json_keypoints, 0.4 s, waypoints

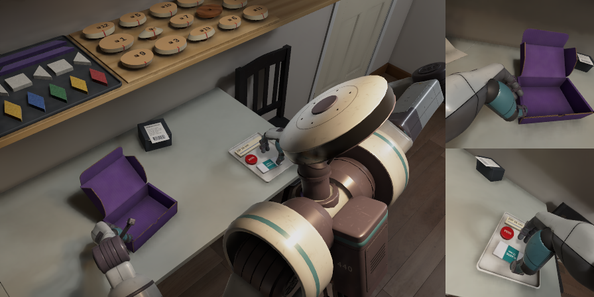R 470 -451 872, 0 0 -100, 98 -18 0, 64, tips 21 16 153, 29 100 155, 6 100 154. L 578 236 885, 8 -61 -79, -96 -25 9, 27, tips 23 -34 153, 29 -81 155, 6 -82 154. Base. Camera -151 662 2087, 45 -56 -69, -73 -67 7
{"right": {"points": [469.9, -450.8, 992.4, 429.0, -443.2, 872.3, 511.2, -457.9, 872.5], "thumb": [21.5, 16.1, 153.1], "index": [29.5, 100.2, 154.9], "middle": [6.2, 99.8, 154.4]}, "left": {"points": [568.7, 309.4, 979.5, 555.7, 230.3, 887.2, 601.2, 242.1, 882.7], "thumb": [23.4, -33.8, 153.3], "index": [29.5, -81.1, 154.5], "middle": [6.2, -81.7, 154.4]}, "base": [0.0, 0.0, 0.000]}

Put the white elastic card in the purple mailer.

{"right": {"points": [471.8, -450.0, 957.7, 430.5, -442.4, 837.7, 513.2, -457.1, 837.7], "thumb": [21.6, 16.1, 153.1], "index": [29.5, 100.5, 154.9], "middle": [6.2, 99.2, 154.4]}, "left": {"points": [569.8, 306.7, 965.8, 557.0, 229.1, 872.5, 600.0, 240.3, 867.9], "thumb": [12.4, -36.8, 152.3], "index": [28.9, -81.4, 155.2], "middle": [6.3, -81.6, 154.3]}}
